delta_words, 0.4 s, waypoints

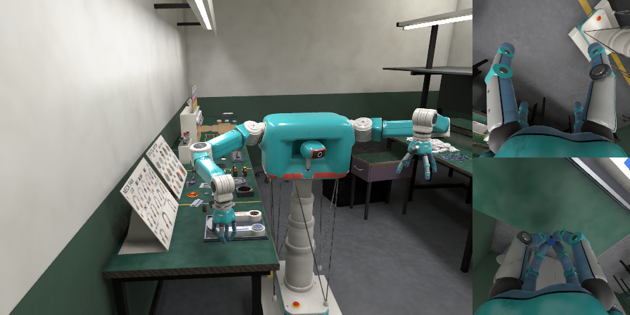R -57 637 1046, 1 100 -1, 98 -1 -21, 11, tips 0 -12 123, 12 0 123, 0 12 123, -12 0 123. L 712 445 1209, 0 100 0, -100 0 -3, 126, tips 0 73 123, 73 0 123, 0 -73 123, -73 0 123. Base. Camera 1516, -1 30 96, 100 2 0

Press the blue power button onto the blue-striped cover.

R right 5 up 20 away 91 ccw 12 close 11t500503499i495500498m500494497r505500497 L right 0 tipaway 0t500500500 B500500500
